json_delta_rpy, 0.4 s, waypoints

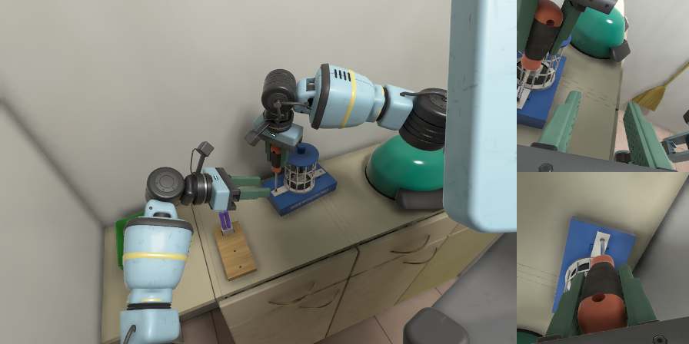R 608 -12 193, 9 -3 -100, 91 41 7, 31. L 535 93 218, -23 -90 -36, -96 15 24, 44. Base. Camera 168 308 690, 61 -36 -71, -56 -83 -6

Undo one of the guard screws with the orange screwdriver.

{"right": {"position": {"x": -0.6, "y": 1.7, "z": -2.0}, "rotation": {"roll": -3.1, "pitch": 2.9, "yaw": 52.7}, "grip": 0.00}, "left": {"position": {"x": 0.4, "y": 0.1, "z": 0.0}, "rotation": {"roll": -0.1, "pitch": 0.1, "yaw": 0.0}}, "base": {"forward": 0.0, "left": 0.1, "turn_left": 0.0}}
